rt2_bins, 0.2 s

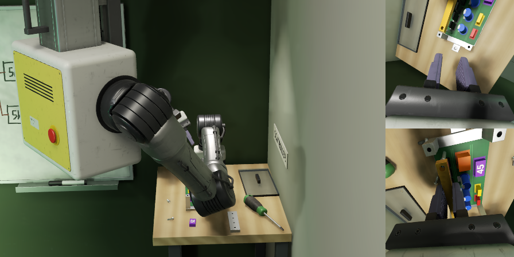R 471 79 74, -1 0 -100, -81 59 1, 13. L 506 245 128, 18 -59 -79, -82 35 -45, 27. Base. Camera -624 -1296 884, 56 75 -34, 80 -61 -2

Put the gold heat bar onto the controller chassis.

0 128 128 125 128 128 128 255 128 128 128 128 128 128 181 128 128 128
